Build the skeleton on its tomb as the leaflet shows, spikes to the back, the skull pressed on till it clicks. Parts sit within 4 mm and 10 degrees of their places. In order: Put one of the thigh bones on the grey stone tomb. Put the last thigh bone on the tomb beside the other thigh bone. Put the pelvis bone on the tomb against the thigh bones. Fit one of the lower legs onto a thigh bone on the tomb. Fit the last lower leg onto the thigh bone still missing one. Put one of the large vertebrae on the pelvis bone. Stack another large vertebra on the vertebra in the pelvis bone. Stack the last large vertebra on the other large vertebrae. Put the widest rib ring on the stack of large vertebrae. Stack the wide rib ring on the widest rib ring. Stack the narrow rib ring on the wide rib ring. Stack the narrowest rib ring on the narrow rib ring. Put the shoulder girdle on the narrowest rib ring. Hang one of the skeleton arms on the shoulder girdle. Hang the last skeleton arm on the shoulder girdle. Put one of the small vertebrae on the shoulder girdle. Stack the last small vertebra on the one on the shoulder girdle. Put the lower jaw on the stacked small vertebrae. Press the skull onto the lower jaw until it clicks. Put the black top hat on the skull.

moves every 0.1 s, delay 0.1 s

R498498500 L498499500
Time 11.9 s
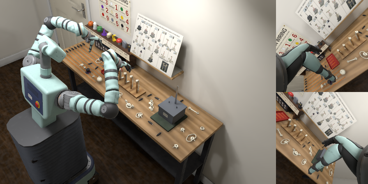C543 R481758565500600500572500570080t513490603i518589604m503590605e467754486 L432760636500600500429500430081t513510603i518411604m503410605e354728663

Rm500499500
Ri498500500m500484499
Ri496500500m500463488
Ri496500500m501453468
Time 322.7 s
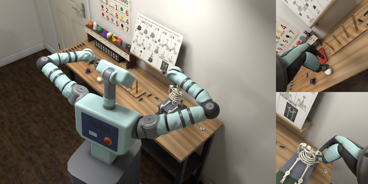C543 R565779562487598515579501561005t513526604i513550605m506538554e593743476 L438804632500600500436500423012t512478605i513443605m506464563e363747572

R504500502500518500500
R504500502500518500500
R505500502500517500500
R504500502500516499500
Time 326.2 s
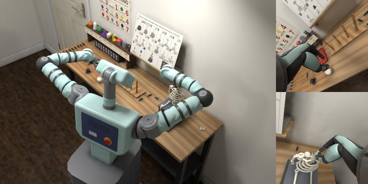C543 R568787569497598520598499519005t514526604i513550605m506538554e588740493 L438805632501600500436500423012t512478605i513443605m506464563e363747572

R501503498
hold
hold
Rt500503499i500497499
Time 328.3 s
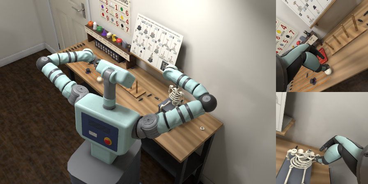C543 R570780562495598519595498531012t513522605i512557605m506536561e590738483 L438804631501600500436500423012t512478605i513443605m506464563e363747572

R499510505500496500500
R499504501
hold
R500498498
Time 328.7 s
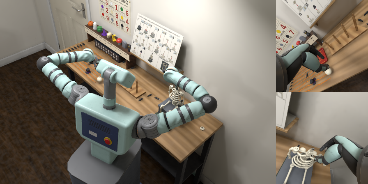C543 R570784563495598518593499536012t513522605i512557605m506537562e591741484 L438805632500600500436500423012t512478605i513443605m506464563e363747572

hold
Rt500499500i500502500
Rt500492501i500510501
Rt500481501i500521501
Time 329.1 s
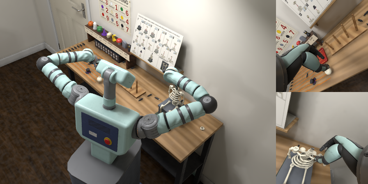C543 R570784563495598518593499536012t513522605i512557605m506537562e591741484 L438804631500600500436500423012t512478605i513443605m506464563e363747572

Rt500473500i500525500
Rt500475498i500522498
hold
hold
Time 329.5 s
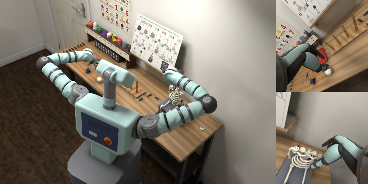C543 R570784563495598518593499536051t513497605i512583606m506537562e591741484 L438804632500600500436500423012t512478605i513443605m506464563e363747572

hold
hold
hold
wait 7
R503500497500497500500t500507501i500496501 L497488500
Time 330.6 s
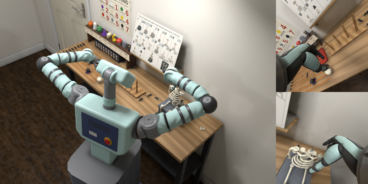C543 R570784563495598518593499536059t513490603i512587605m506537562e591741484 L438804632500600500436500423012t512478605i513443605m506464563e363747572

R507502495500494500500t500511498i500491496 L493477502
R511505492499490500500t500514493i500488491 L490467504
R513508491499486500500t500513487i500491488 L488462505
R514511492500484500500t500510489i501491489 L490466504
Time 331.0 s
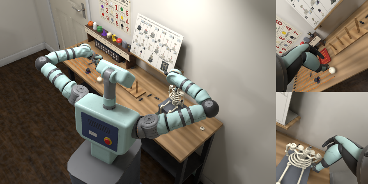C543 R573786561493598516588499547039t513503600i512574600m506537562e593743479 L435794633501600500436500423012t512478605i513443605m506464563e362745570

R514513492500483500500t500503498i500500499 L493476502
R513513493499482500500t500502500i501497500m500500499 L496487501
R512512493499482499500t500503498i500497498m499500500
R511512493500483499500t500502496i500497496
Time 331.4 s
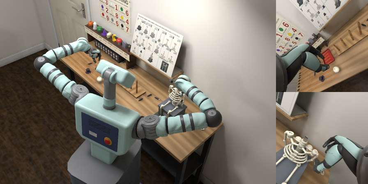C543 R579792558489599512573499569031t513509594i513570595m506537562e595748468 L432785635501600500436500423012t512478605i513443605m506464563e361744568

R511512493500483500500t500501497i500498497
R511512493500482500500t500500499i500498499
R510512494500482499500t500502499i501495499m500500499
R510511494500483499500t500501500i500499500m500500501
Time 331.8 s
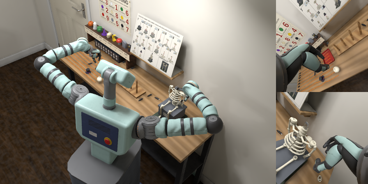C543 R584799555487599509552499586027t513512591i513566591m505537562e595750459 L432786635500600500436500423012t512478605i513443605m506464563e361744568

R509511494499483499500t500501500
R509512494499482499500
R509512494500482499500
R509511494500482499500
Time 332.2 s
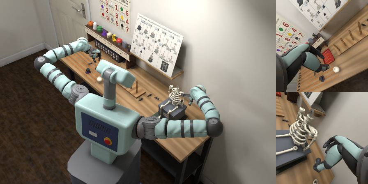C543 R588805553487599504527500596025t513513591i513565591m505537563e595752456 L432786635500600500436500423012t512478605i513443605m506464563e361744568

R509511494500482499500
R508512495500483499500
R508512495500483499500
R509511495500482499500
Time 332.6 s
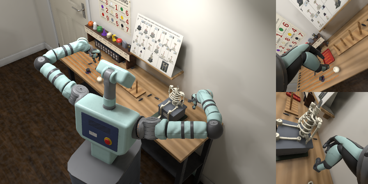C543 R592810551488599500500500600025t513513591i513565591m505537563e595755455 L432786635500600500436500423012t512478605i513443605m506464563e361744568

R509511494500482499500
R508511494500482499500
R508511494500482499500
R508512494501482499500
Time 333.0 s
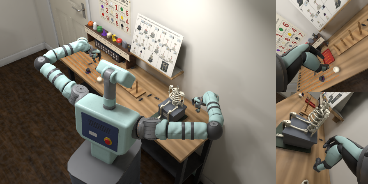C543 R596816549489599497472500596025t513513591i513565591m505537563e596759457 L432786635500600500436500423012t512478605i513443605m506464563e361744568

R508512495501483499500
R508512495500483499500
R509511494500482499500
R509512494500482499500
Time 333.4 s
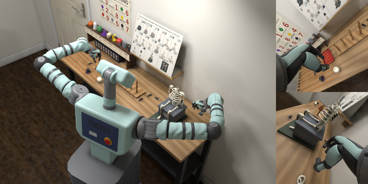C543 R600822546491600496447499585025t513513591i513565591m505537563e597765461 L432786635500600500436500423012t512478605i513443605m506464563e361744568

R509513494501483498500
R509512494501483498500e500509515
R509512494500483499500
R509513494500483499500
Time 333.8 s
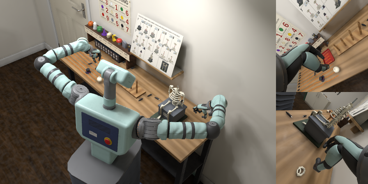C543 R605828544494600495426499567025t513513591i513565591m505537563e597770467 L432785635500600500436500423012t512478605i513443605m506464563e361744568

R509513494501483499500
R510514494501482499500e497519519
R510514493500482499500e495522520
R509514493500484499500e494519519
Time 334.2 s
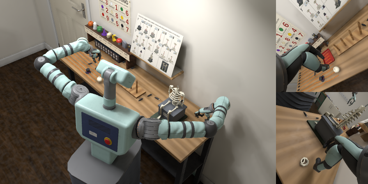C543 R610835542496600495411499545025t513513591i513565591m505537563e597777474 L432786635500600500436500423012t512478605i513443605m506464563e361744568

R509512494500486499500e493516519
R507509495500490499500e495512515
R504506496500494499500e497508510
R501502498500497499500e498504506
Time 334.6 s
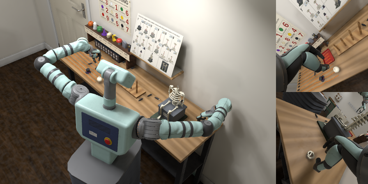C543 R613840539498600495404499527025t513513591i513565591m505537563e595784481 L432786635500600500436500423012t512478605i513443605m506464563e361744568

Re498502504
hold
hold
hold
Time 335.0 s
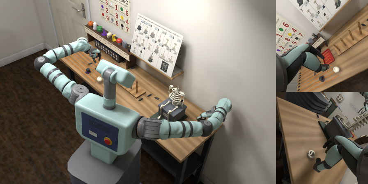C543 R614841539498600495403500525025t513513591i513565591m505537563e594785482 L432785635500600500436500423012t512478605i513443605m506464563e361744568

hold
R500498499
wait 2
R498508495
R497517492
R497520492
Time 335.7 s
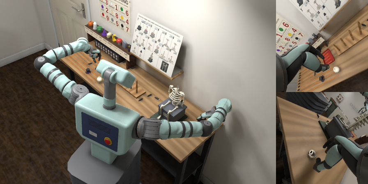C543 R613843538499600495403500526025t513513591i513565591m505537563e594786481 L432786635500600500436500423012t512478605i513443605m506464563e361744568

R497520494
R498516497500499500500
R499510498
R499504499
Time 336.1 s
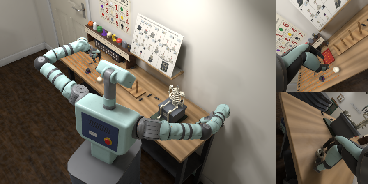C543 R613852536498600495403500525025t513513591i513565591m505537563e593791481 L432786635500600500436500423012t512478605i513443605m506464563e361744568

hold
hold
Rt500502500i500498500
Rt501505500i501495500
hold
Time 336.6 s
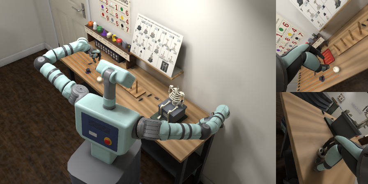C543 R613853536499600495403500525023t513514590i514564591m505537563e593791481 L432786635500600500436500423012t512478605i513443605m506464563e361744568

Ri501496501 L500498499
Ri500496501
Ri500496501
Rt500502500i500495500
Rt500503500i500495500
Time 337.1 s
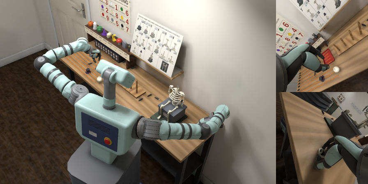C543 R612853536499600495403500525017t514518590i514559591m505537563e593791482 L432786635500600500436500423012t512478605i513443605m506464563e361744568

Rt500504500
Rt500501500i500499500m500500499
Rt500503499i500497499m501500497
hold
Rt500503499i500496499m500500497
Rm500500497
hold
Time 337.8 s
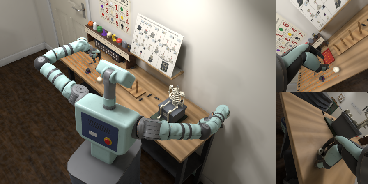C543 R613853536499600495403500525013t514521590i514557591m505537559e593791482 L432786635500600500436500423012t512478605i513443605m506464563e361744568

hold
R499493499500503500500i501496499m500500497 L500498499500499501500
R498485500500506500500
R497479501500510500500
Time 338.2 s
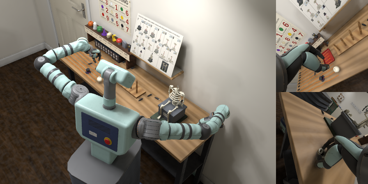C543 R612852536498600495404500526013t514521590i514557591m505537557e593790480 L432785635500600500437500423012t512478605i513443605m506464563e361744568

R496477501500514500500
R495478502500517500500
R495479503501518501500
R496479503501517501500
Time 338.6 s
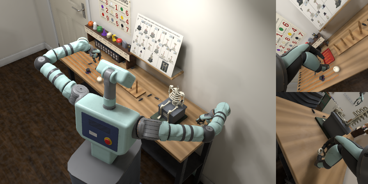C543 R611843537498600495411501545013t514521590i515557591m505537555e595785472 L432785635500600500437500422012t512478605i513443605m506464563e361744568

R496480502500517500500
R496481502500517500500
R496481502500517501500e501485485
R496481502501518501500e501483485
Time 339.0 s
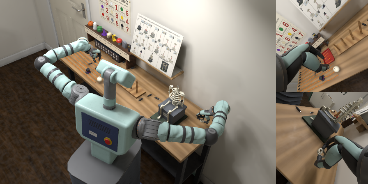C543 R609834539497600496426501567013t514521590i515557591m505537555e597780464 L432785635500600500437500422012t512478605i513443605m506464563e361744569

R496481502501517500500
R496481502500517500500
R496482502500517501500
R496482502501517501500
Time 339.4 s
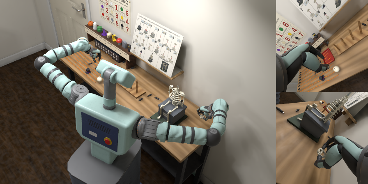C543 R608826541496600497450500587013t514521590i515557591m505537555e597770456 L432785635500600500437500422012t512478605i513443605m506464563e361744569

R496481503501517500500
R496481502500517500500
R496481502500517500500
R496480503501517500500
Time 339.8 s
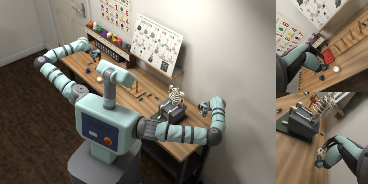C543 R606819542495600498472500596013t514521590i515557591m505537555e596765452 L432785635499600500437500422012t512478605i513443605m506464563e361744569

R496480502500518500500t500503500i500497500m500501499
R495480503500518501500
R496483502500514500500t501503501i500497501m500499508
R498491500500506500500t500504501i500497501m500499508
